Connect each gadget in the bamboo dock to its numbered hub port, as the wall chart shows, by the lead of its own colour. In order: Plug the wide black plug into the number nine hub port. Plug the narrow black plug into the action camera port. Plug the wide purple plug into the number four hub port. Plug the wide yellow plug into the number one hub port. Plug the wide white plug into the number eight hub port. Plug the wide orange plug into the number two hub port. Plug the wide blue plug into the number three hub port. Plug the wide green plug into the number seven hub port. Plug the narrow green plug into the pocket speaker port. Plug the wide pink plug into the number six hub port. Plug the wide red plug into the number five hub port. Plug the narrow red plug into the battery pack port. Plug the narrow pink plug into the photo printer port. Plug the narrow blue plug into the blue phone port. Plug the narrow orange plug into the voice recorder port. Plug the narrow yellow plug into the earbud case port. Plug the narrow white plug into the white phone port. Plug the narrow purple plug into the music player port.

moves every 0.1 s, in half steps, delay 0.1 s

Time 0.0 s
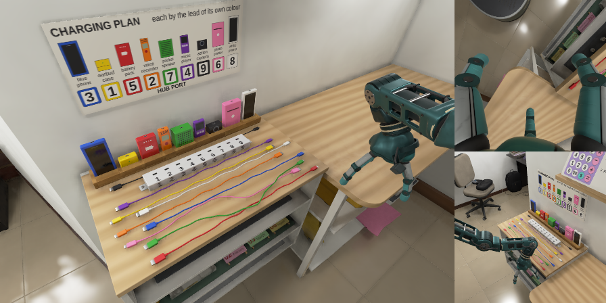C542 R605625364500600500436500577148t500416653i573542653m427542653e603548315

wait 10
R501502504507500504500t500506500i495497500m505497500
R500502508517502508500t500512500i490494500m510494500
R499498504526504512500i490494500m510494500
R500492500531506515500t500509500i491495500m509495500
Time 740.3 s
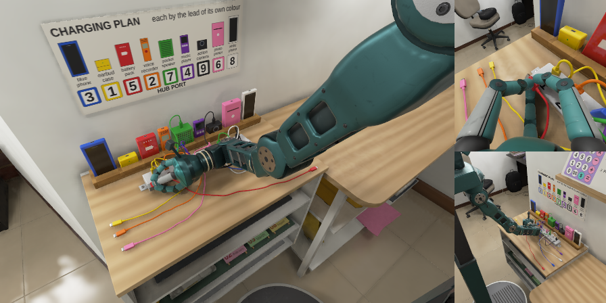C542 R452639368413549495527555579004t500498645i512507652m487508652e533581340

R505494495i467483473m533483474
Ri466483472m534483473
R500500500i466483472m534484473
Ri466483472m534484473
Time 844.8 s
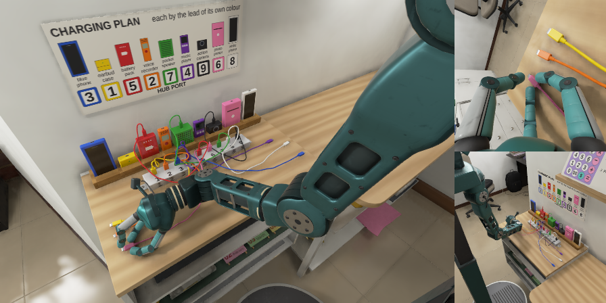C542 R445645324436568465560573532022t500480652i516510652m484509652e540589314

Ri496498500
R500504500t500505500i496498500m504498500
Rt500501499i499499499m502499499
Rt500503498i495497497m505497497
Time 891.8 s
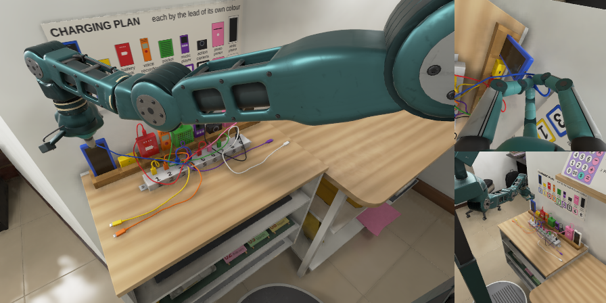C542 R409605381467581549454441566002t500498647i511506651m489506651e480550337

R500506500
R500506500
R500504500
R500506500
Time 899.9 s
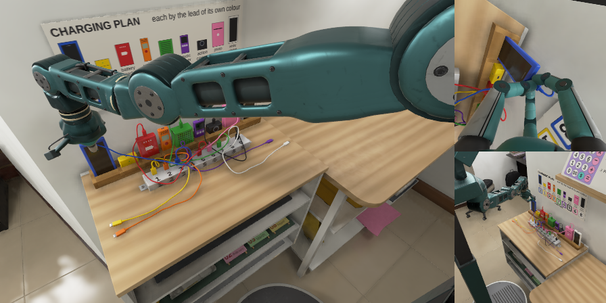C542 R408610382465578551456438565003t500504644i511506651m489506651e479548338

hold
hold
R500516502
R500512502500498498500
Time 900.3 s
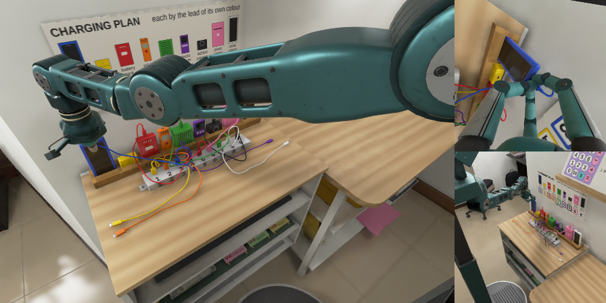C542 R408610382465578551456438565003t500504644i511506651m489506651e480548338

R502510500500498500500
R503508497502500501500
R505506495504500501500m530483477
R506506492504500501500i470483477
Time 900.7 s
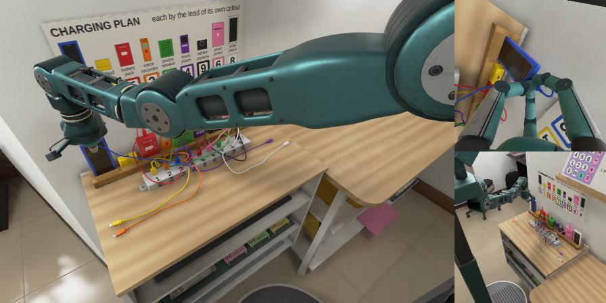C542 R408610382464577552456436564003t500504644i511506651m489506651e481553337

R506506492504500501500
R505504495502500501500
R503504497
hold
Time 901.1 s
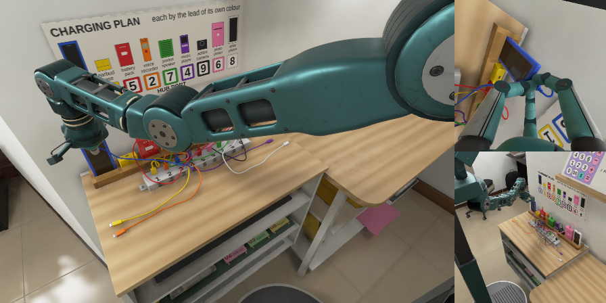C542 R409610381462575554457434562003t500504644i511506651m489506651e484559335

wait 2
Rt500500499i478487485m522487485
Rt500487505i493496495m507496495
Rt500478509i504502501m496502501
Rt500479508i506504501m494503501
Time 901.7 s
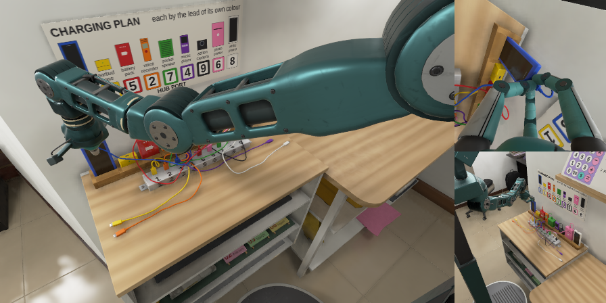C542 R409610380462575554457434562002t500502644i511506651m489507652e484560334

Rt500484506i507504502m494503501
Rt500489503i507504502
Rt500495501i506503502m499501500
Rt500499500i505503502
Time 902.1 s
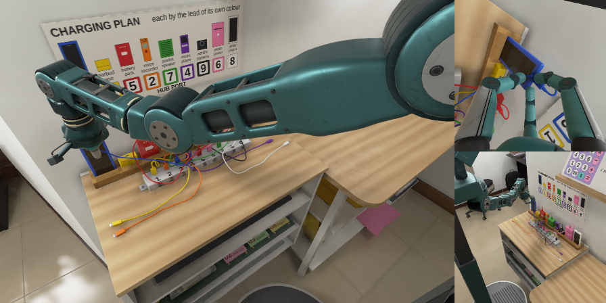C542 R409610381463575554457434562022t500480653i515509652m483510653e484560335

Rt500502500
R500500498502500501500t500502499i502501500m502499499
R506490490507500504500t500505498i495497498m506497498
R512474481510500508500t500507497i491495496m509495496
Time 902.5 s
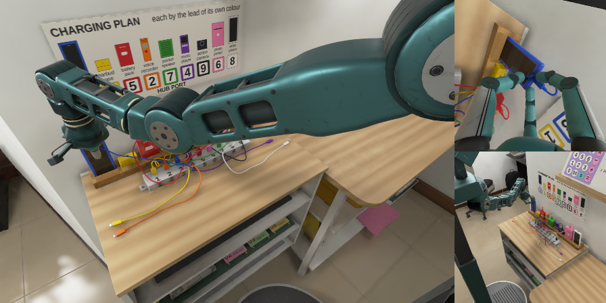C542 R409610380462575554457434562024t500480653i518510652m483510652e484561334

R523456467515500511500
R530444457516502513500t500497502i502501502m497502502
R534452456503510520500t500495502
R531466461489520528500
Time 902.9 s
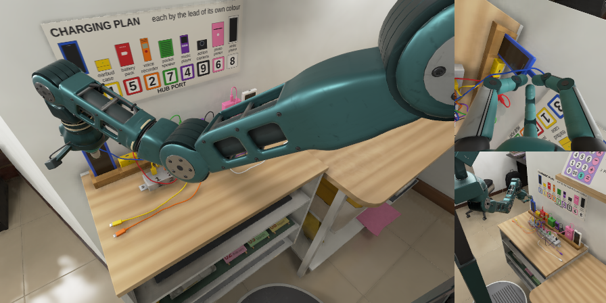C542 R414602374457566561463425555010t500485651i511506650m490506650e490573327

R529486468474526527500m497502501
R530504472463530526500
R532516473456530522500
R536522470453528516500
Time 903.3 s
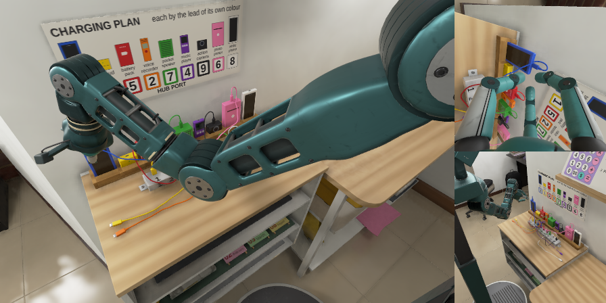C542 R420598366455568558489431572021t500481652i516509653m483510653e498581326

R538526470452528512500
R540532469449526509500
R542536469448526505500
R540538469447524503500
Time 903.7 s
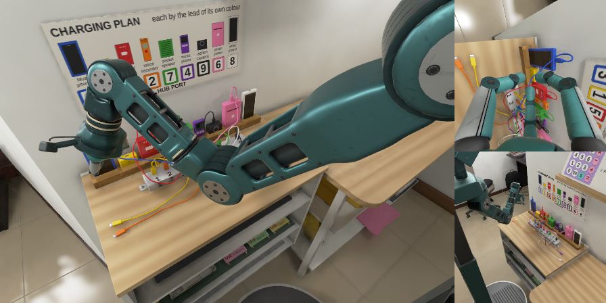C542 R429604358458581540512462592022t500481652i516509653m483510653e505586328

R538542470447524501500
R536544470447524501500
R534546471449524503500
R530548472449524503500
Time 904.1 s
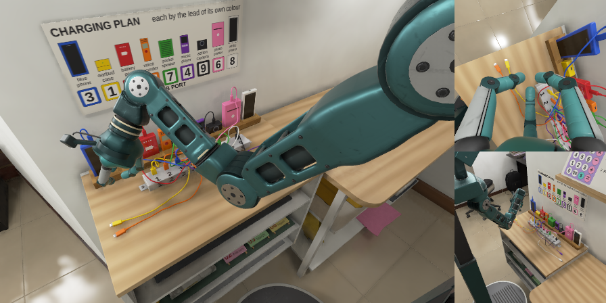C542 R437613351461591512531500595022t500481652i516509653m483510653e514591329

R524548473447524503500
R521548476447524503500
R515548478449526503500
R509548479453526502500
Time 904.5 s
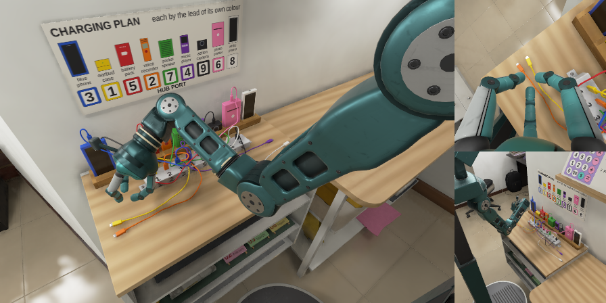C542 R443623344459589483547537580022t500481652i516509653m483510653e524596328

R504542484459522502500
R499534490468518504500
R498524492476514502500
R497518495482510503500
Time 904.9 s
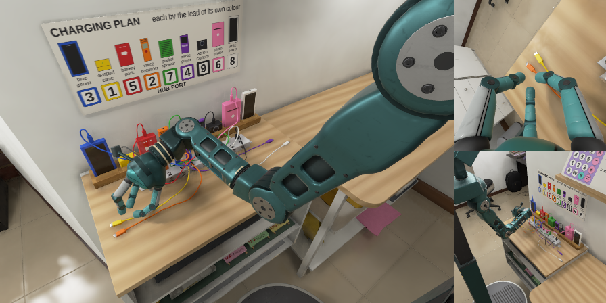C542 R443632340453580464558559556022t500481652i516509653m483510653e530598326

hold
hold
R500500500500500500500
hold
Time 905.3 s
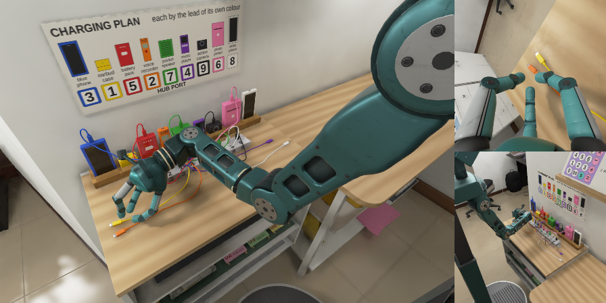C542 R443634339450577460559564548022t500481652i516509653m483510653e531598326

hold
R500498500
hold
hold
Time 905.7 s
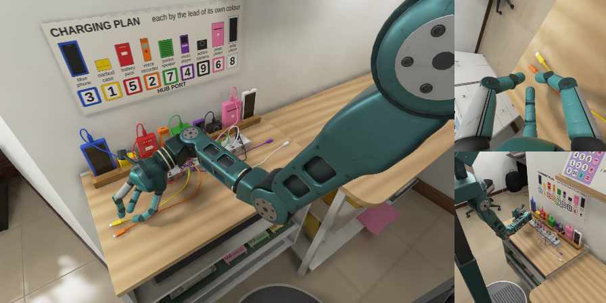C542 R443634339450577460560564548022t500481652i516509653m483510653e531598326

hold
R494508493t500501500m501500500
R487514489
R482520486499498502500
R480524485
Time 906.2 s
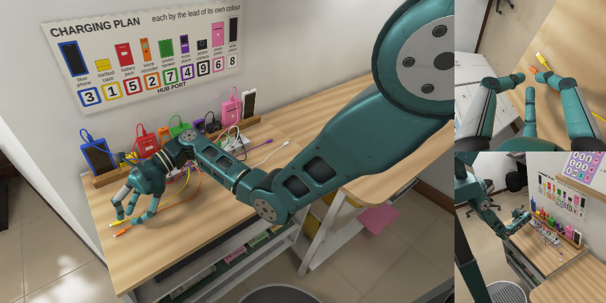C542 R442636338450577459560564548021t500481652i516509653m483510653e530598326

R480528485499500502500
R484528486497500503500
R489524488
R492518492
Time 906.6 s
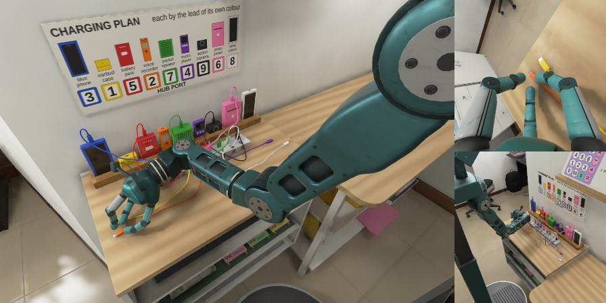C542 R437642334449575457558566547021t500482652i516509653m484509653e527597326

R495514497
R498510499
hold
hold
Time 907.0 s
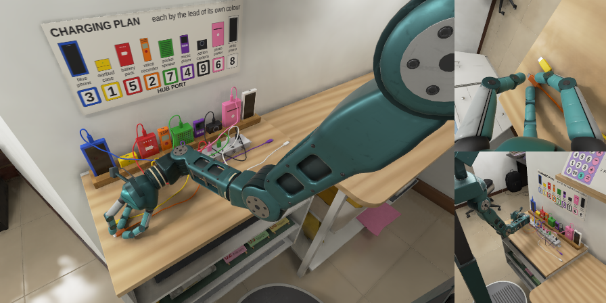C542 R436645333449574457558567547020t500482652i516509652m484509652e526597327

hold
R500504500t500503500i497498500m503498500
R500506500t500505500i496498500m504498500
Ri496498500m504498500
Rt500500499i499499500m501499500
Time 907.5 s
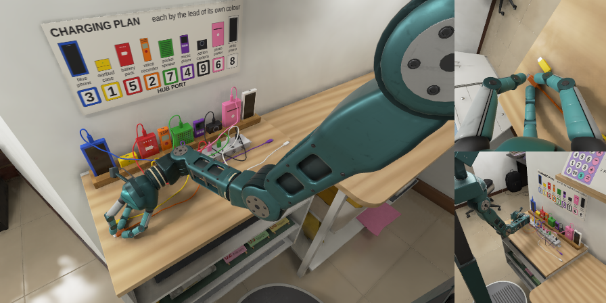C542 R436645333448574457557567547015t500484652i513508652m486508652e526597327

Rt500502498i495497497m505497497
Rt500504498i493496496m507496496
Rt500504498i493496496m507496496
hold
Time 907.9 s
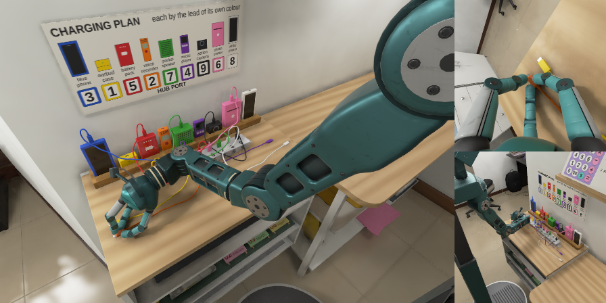C542 R436645333449574457558567547011t500487651i512507652m488507652e526597327

hold
hold
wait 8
R502482500502500501500
R505462503505500505500
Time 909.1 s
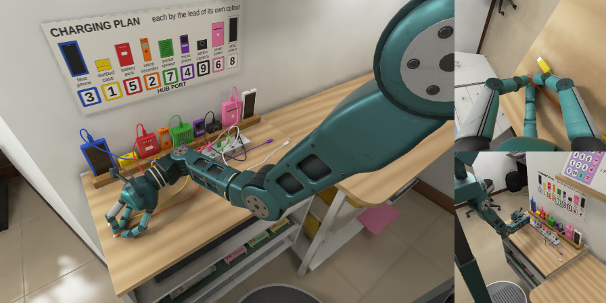C542 R436645333449575458558567547009t500490649i512507652m488507652e526597327

R510444516512500515500
R521438534520502524500
R536446559531502533500
R547462579539502540500
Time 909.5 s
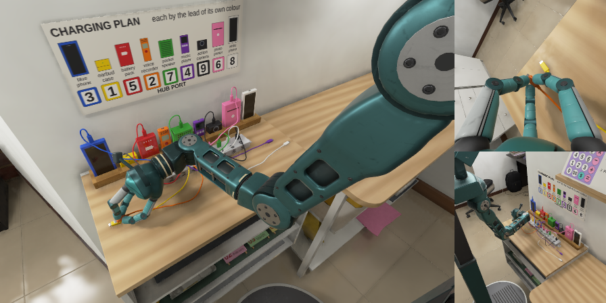C542 R439633339439572467549567555009t500490649i512507652m488507652e531599324

R549484587539502540500
R542504584539504538500
R530522569533504531500
R521534550525502525500
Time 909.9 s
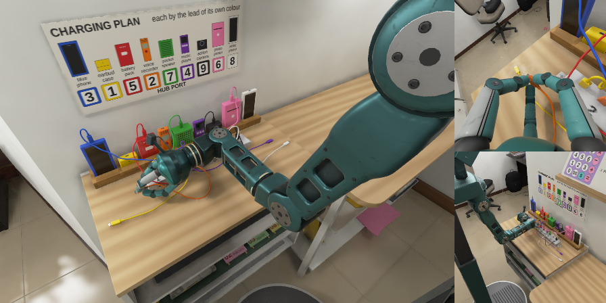C542 R449630357419557488532560573009t500490649i512507652m488507652e539601324

R511534534519502516500
R501530520511502510500
R497522511
R496514507502500500500
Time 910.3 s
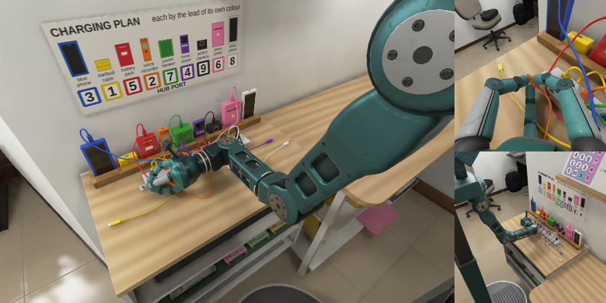C542 R450637364413549495526555579009t500490649i512507652m488507652e539600327

R495508505
R497504503
hold
hold
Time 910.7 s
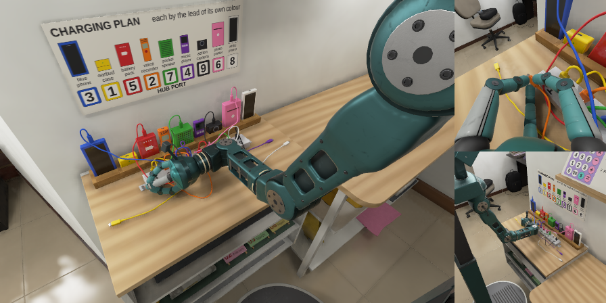C542 R450638365413549496527554580009t500490649i512507652m488507652e538599329

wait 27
R499502502
R497504505
R497506505
R497506505
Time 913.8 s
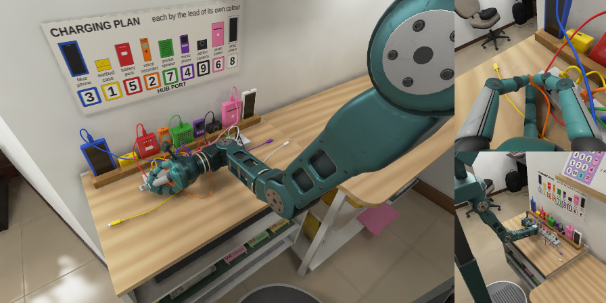C542 R449639366413549495527554580009t500490649i512507652m488507652e538599329

R497506505t500501500i493496496m507496496
hold
R497504505
Ri493496497m507496497
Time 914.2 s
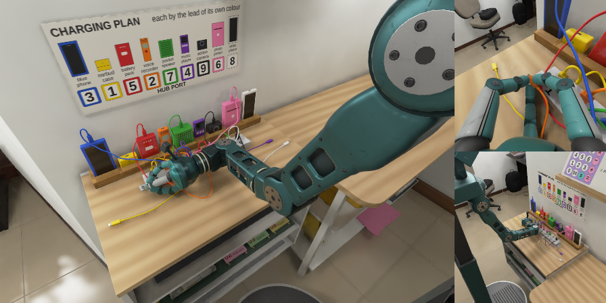C542 R449640366413549495526554580008t500490649i512507651m488507651e537599331

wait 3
Rt500499501i495497498m506497498
R497506505t500498501i496498498m505497498
Rt500498501m504498498
R497506505i497498499
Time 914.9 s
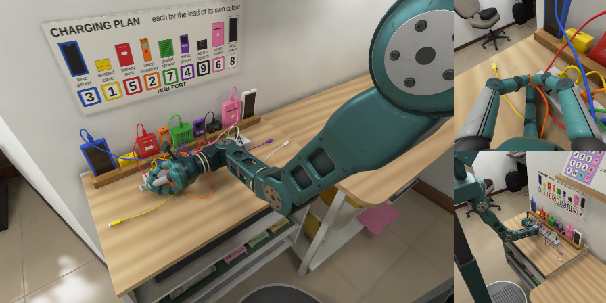C542 R449640366413549495526554580009t500490650i512507652m488507652e537598331

Rt500499501m503498499
Rt500499501
R497504503t500499501i497498499
hold
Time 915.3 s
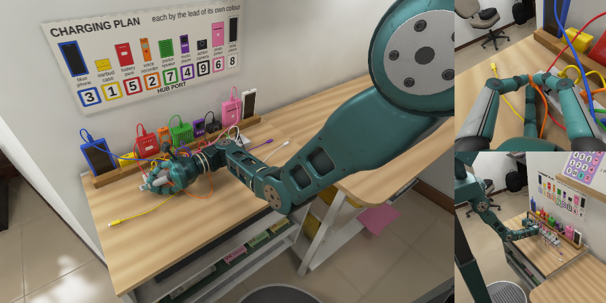C542 R449640367413549495526554580010t500488651i512507652m488507652e537598331

hold
hold
hold
R499504502m503498499
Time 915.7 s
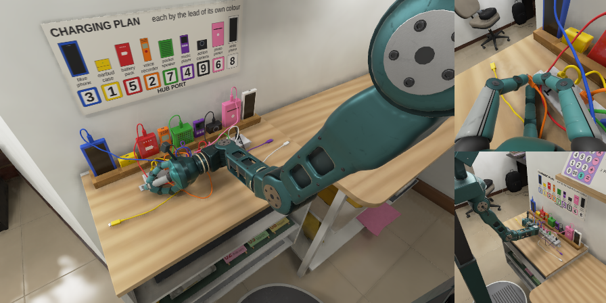C542 R449640367413549495526554580011t500487652i512507652m487507652e536598331

hold
R497504503
R497504503
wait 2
Rt500505498i491495496m510494495
Rt500512493i482490489m519489488
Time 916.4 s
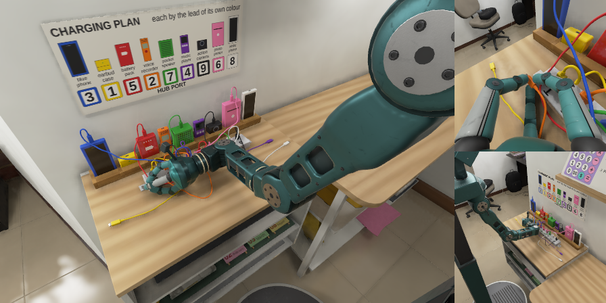C542 R448641367413549495526554580011t500487652i512507652m487507652e536598332

Rt500519489i473485481m527484480
Ri473485480m527484480
hold
R499504502
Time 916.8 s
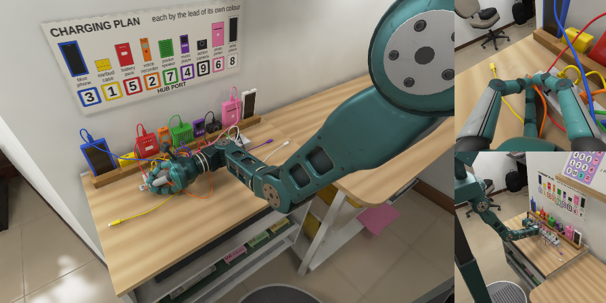C542 R448640367413549495526554580003t500496647i511506652m489507652e536598332

hold
R500500500
R501498498
R503496495
R505492495
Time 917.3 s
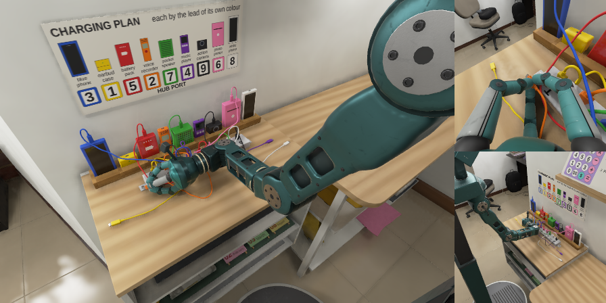C542 R449640367413549496527554580003t500497647i511506652m489507652e537598331

R505492495
R503494495
hold
hold
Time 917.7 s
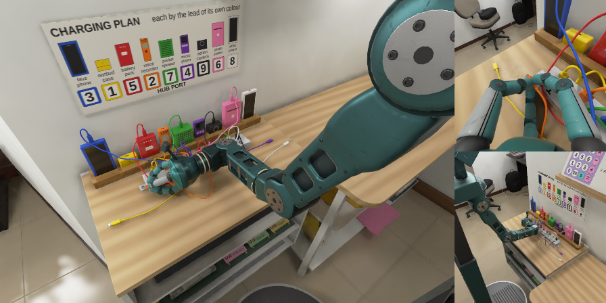C542 R449639366413549496527554580003t500497647i511506652m489507652e538599329

R500500500
hold
hold
R500494500
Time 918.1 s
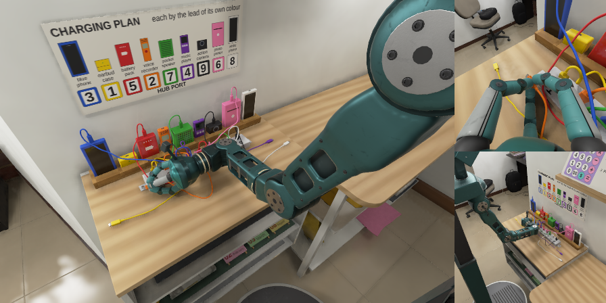C542 R449639365413549496527554580003t500497647i511506652m489507652e538599329

R500482500e500482500
R500466500e500464500
R500456500e500456500
R500458500e500458500
